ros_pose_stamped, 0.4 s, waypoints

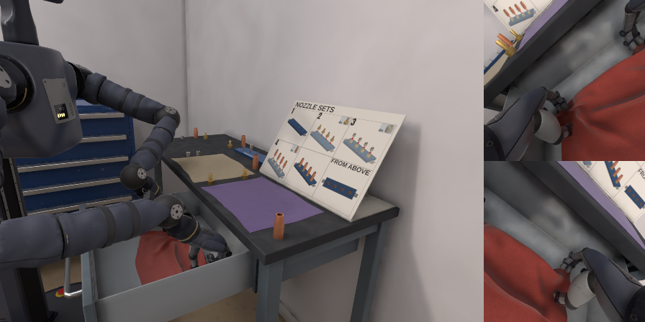R 512 -222 666, 0 0 -100, 93 38 0, 43, tips 15 19 124, 24 77 125, 7 77 125, -10 40 65, -21 39 59. L 407 -29 666, 0 0 -100, -93 -37 0, 32, tips 16 -31 123, 23 -76 125, 6 -79 124, -10 -41 63, -21 -39 58. Base. Camera 496 -831 1147, 15 94 -30, 99 -14 3
right_pose: {position: {x: 0.5117, y: -0.2225, z: 0.6658}, orientation: {x: -0.557, y: -0.831, z: 0.002, w: 0.001}}
right_gripper: {position: 0.0428}
right_thumb: {thumb_x: 0.0154, thumb_y: 0.0192, thumb_z: 0.1239}
right_index: {index_x: 0.0240, index_y: 0.0770, index_z: 0.1250}
right_middle: {middle_x: 0.0065, middle_y: 0.0770, middle_z: 0.1249}
right_ring: {ring_x: -0.0101, ring_y: 0.0402, ring_z: 0.0654}
right_little: {little_x: -0.0213, little_y: 0.0387, little_z: 0.0590}
left_pose: {position: {x: 0.4074, y: -0.0291, z: 0.6655}, orientation: {x: -0.828, y: 0.561, z: 0.000, w: 0.002}}
left_gripper: {position: 0.0316}
left_thumb: {thumb_x: 0.0159, thumb_y: -0.0309, thumb_z: 0.1226}
left_index: {index_x: 0.0232, index_y: -0.0764, index_z: 0.1252}
left_middle: {middle_x: 0.0064, middle_y: -0.0785, middle_z: 0.1243}
left_ring: {ring_x: -0.0098, ring_y: -0.0405, ring_z: 0.0634}
left_little: {little_x: -0.0210, little_y: -0.0395, little_z: 0.0578}
base: {forward: 0.0000, left: 0.0000, turn_left: 0.000}

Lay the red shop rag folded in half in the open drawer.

right_pose: {position: {x: 0.5130, y: -0.2214, z: 0.6656}, orientation: {x: -0.557, y: -0.831, z: 0.002, w: 0.001}}
right_gripper: {position: 0.0457}
right_thumb: {thumb_x: 0.0154, thumb_y: 0.0162, thumb_z: 0.1239}
right_index: {index_x: 0.0240, index_y: 0.0770, index_z: 0.1260}
right_middle: {middle_x: 0.0065, middle_y: 0.0780, middle_z: 0.1249}
right_ring: {ring_x: -0.0101, ring_y: 0.0402, ring_z: 0.0664}
right_little: {little_x: -0.0213, little_y: 0.0388, little_z: 0.0600}
left_pose: {position: {x: 0.4107, y: -0.0276, z: 0.6652}, orientation: {x: -0.828, y: 0.561, z: 0.001, w: 0.001}}
left_gripper: {position: 0.0454}
left_thumb: {thumb_x: 0.0149, thumb_y: -0.0159, thumb_z: 0.1247}
left_index: {index_x: 0.0232, index_y: -0.0774, index_z: 0.1252}
left_middle: {middle_x: 0.0064, middle_y: -0.0765, middle_z: 0.1253}
left_ring: {ring_x: -0.0098, ring_y: -0.0405, ring_z: 0.0654}
left_little: {little_x: -0.0210, little_y: -0.0395, little_z: 0.0598}
